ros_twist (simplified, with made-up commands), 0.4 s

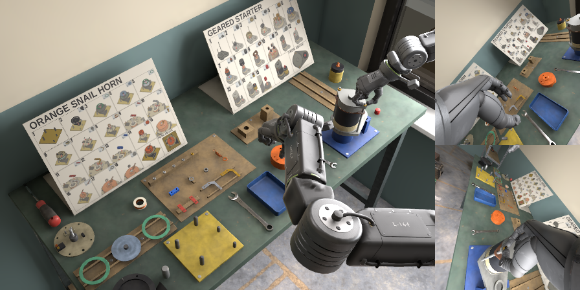R 529 -141 181, -1 -3 -100, 60 80 -3, 0, tips 15 30 89, 15 49 91, 5 36 57, -8 34 50, -18 33 46. L 532 238 272, 0 0 -100, -97 26 0, 37, tips 13 -14 105, 20 -64 105, 6 -64 106, -8 -34 55, -18 -32 50. Base. Camera 23 863 1164, 51 -43 -74, -66 -75 -1

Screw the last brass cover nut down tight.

right_twist: {linear: {x: 0.000, y: 0.001, z: 0.001}, angular: {x: 0.01, y: -0.03, z: -1.36}}
right_gripper: {position: 0.000}
right_thumb: {thumb_x: 0.001, thumb_y: 0.006, thumb_z: -0.005}
right_index: {index_x: 0.002, index_y: -0.005, index_z: -0.002}
right_middle: {middle_x: 0.000, middle_y: 0.003, middle_z: -0.005}
right_ring: {ring_x: 0.000, ring_y: 0.002, ring_z: -0.004}
right_little: {little_x: 0.000, little_y: 0.000, little_z: 0.000}
left_twist: {linear: {x: 0.000, y: 0.000, z: 0.000}, angular: {x: 0.00, y: 0.00, z: 0.00}}
left_gripper: {position: 0.037}
left_thumb: {thumb_x: 0.000, thumb_y: 0.000, thumb_z: 0.000}
left_index: {index_x: 0.000, index_y: 0.000, index_z: 0.000}
left_middle: {middle_x: 0.000, middle_y: 0.000, middle_z: 0.000}
left_ring: {ring_x: 0.000, ring_y: 0.000, ring_z: 0.000}
left_little: {little_x: 0.000, little_y: 0.000, little_z: 0.000}
cmd_vel: {linear: {x: 0.000, y: 0.000}, angular: {z: 0.000}}
